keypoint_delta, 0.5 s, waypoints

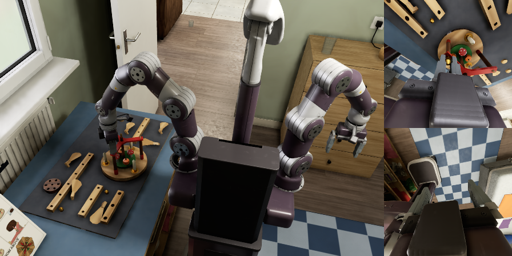R 632 860 910, 0 100 0, 98 0 -21, 94. L -288 973 993, 1 100 0, -38 0 93, 14. Base. Camera 1166, 3 65 76, 100 -5 0

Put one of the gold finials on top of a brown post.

R501500500499500500499500500 L500511500505501487494501513 B501500500
